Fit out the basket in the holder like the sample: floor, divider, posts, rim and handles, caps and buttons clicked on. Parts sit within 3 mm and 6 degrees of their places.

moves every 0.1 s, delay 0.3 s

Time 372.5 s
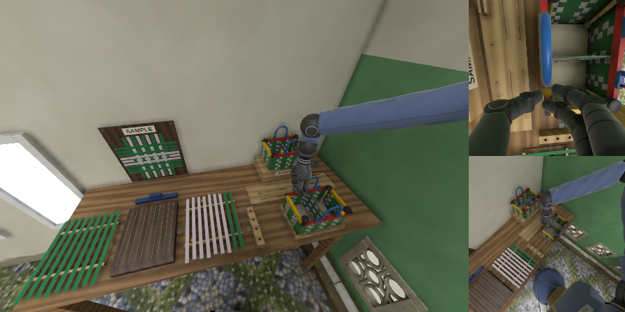C540 R578664377505600493511493401007t500480676i515518678m485503674e649526327

Rm500512503
R499494499500500501500m500508502
R499486499501500501500
R500483495503500502500t500499500
R503487488505500504500
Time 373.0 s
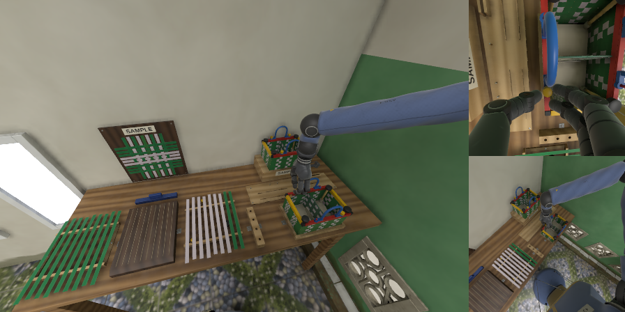C540 R578664377505600493511493401016t500480677i515520678m485516677e649526327

R505492483505500504500
R506496483503500503500e522510478
R503499488e514511487
Re508509494
hold
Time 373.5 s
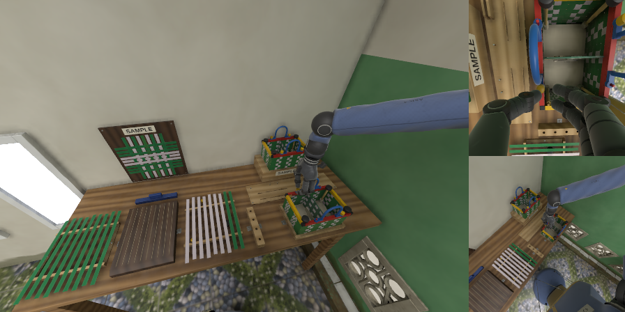C540 R580659372500600500511500401018t500479677i515520678m485519678e658526316

hold
R499498498
hold
hold
R500498499
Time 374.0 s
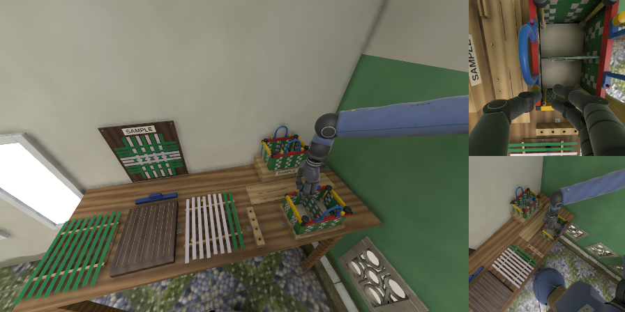C540 R580659370499600500511500401018t500479677i515520678m485519678e660528315

hold
R499498499
hold
hold
R499499500
R500500501501501499500
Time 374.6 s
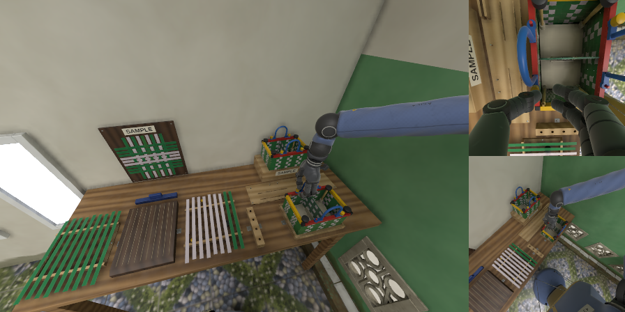C540 R580659370499600500511500401018t500479677i515520678m485519678e660527314

R500501501
R499502499
R498504499
R498505499
R499506500
R499507499
